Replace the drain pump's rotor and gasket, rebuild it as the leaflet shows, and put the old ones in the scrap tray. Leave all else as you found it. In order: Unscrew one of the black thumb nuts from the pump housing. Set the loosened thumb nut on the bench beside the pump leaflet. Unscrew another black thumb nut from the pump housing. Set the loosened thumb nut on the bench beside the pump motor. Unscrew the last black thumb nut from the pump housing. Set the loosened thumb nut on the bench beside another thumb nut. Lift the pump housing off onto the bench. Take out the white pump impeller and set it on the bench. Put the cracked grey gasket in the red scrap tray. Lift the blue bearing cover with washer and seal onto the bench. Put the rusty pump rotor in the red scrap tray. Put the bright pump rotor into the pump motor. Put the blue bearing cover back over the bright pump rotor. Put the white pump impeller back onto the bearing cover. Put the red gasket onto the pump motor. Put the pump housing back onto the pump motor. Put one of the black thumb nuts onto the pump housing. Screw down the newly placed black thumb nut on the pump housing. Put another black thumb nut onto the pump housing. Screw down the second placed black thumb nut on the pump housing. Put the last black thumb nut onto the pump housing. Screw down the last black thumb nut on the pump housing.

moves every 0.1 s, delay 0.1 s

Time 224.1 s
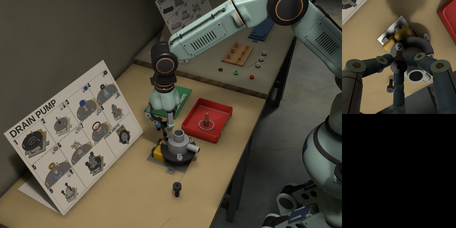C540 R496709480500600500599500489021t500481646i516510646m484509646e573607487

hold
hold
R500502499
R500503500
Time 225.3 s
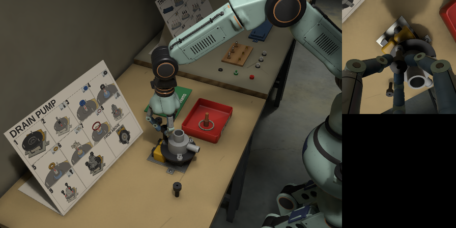C540 R496713480500600500599500488021t500481646i516510646m484509646e572608487

R500505500
R500504500
R500504500
R500503500
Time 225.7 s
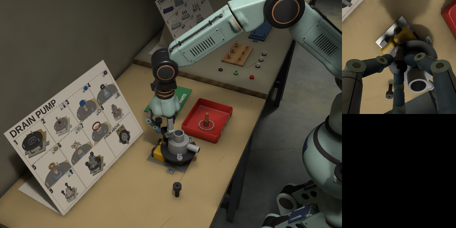C540 R496715480500600500599500488021t500481646i516510646m484509646e571609487

R500502500
R500502500
R500502500
R500503500
R500500500
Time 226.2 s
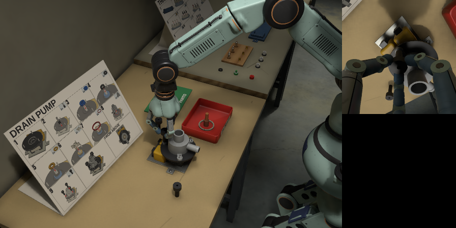C540 R496716480500600500599500488021t500481646i516510645m484509646e571609487

hold
hold
Ri486491493m515491492
hold
hold
Rt500509496i489493494m512493493
Rt500504499i495497498m505497498
Rt500499500i501500500m499500500
Rt500497500i502501500m498501500
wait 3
